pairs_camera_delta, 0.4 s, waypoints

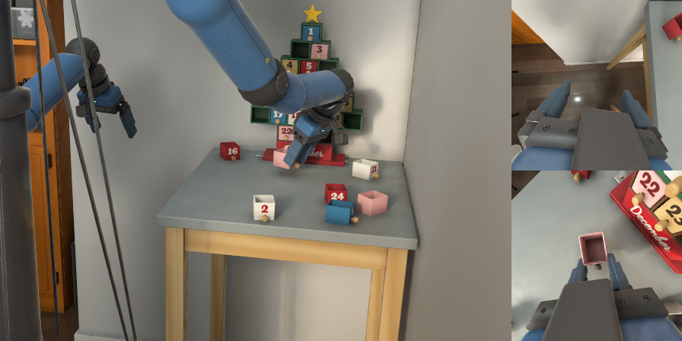R 99 -31 1634, -40 74 54, 63 -21 75, 40. L -350 -103 1621, 16 70 70, 92 14 -36, 94. Base. Camera 1259, 4 -95 -30

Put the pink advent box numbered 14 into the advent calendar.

R: position x=+33 y=-78 z=-14 rotation rx=-0.9 ry=+27.8 rz=+8.3 grip=-6 | L: position x=+0 y=+0 z=-1 | base forward=+0 left=+0 turn_left=+0.0
